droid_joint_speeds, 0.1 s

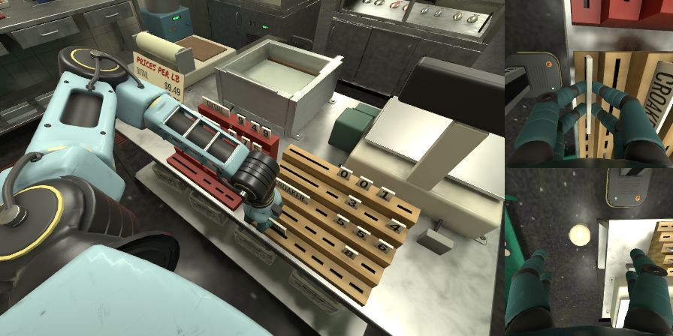R joints 10 117 2 106 -60 95 105, 376 -426 340, 0 0 -100, 0 100 0, 112, tips 19 -66 131, 19 66 131, -19 66 131, -19 -66 131. L joints 99 63 -124 139 -120 69 83, 350 197 74, 21 1 -98, 98 1 21, 0, tips 19 8 130, 19 -9 131, -19 -9 131, -19 8 131. Torso joints 805. Base. Head 39 50. Camera 113 47 601, 50 40 -77, 63 -78 0

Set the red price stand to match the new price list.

[-0.01, 0.01, 0.02, -0.01, 0.01, 0.00, 0.00, 0.00, 0.000, 0.000, 0.000, 0.000, 0.000, 0.000, 0.000, 0.000, 0.000, 0.000, 0.000, 0.000, 0.32, 1.03, -0.07, 0.00, 0.28, 0.13, -1.14, 1.00, 0.000, 0.000, 0.000, 0.000, 0.000, 0.000, 0.000, 0.000, 0.000, 0.000, 0.000, 0.000, -0.004, 0.000, 0.000, 0.00, 0.00, 0.00]
